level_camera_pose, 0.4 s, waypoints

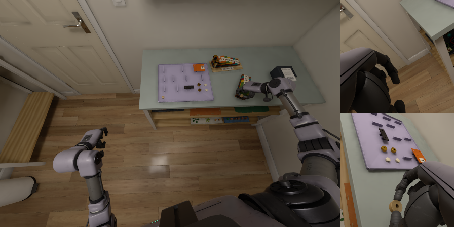R 482 676 391, 0 100 -1, -72 0 69, 7, tips 15 30 108, 22 59 110, 5 44 64, -12 42 57, -28 39 52. L -359 638 95, 0 100 0, 15 0 -99, 15, tips 15 -25 109, 23 -67 109, 5 -43 74, -11 -40 66, -27 -38 59. Base. Head -17 69. Camera 784, 0 93 36, 100 0 0
R620669348500600499428500569007t500500500i500500500m500500500r500500500l500500500 L410659274500600500515500401015t500500500i500500500m500500500r500500500l500500500 B500500500 E500500

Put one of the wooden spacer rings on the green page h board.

R631672364500600500455500589000t501504499i500496498m500499500 Li501500500 E501500
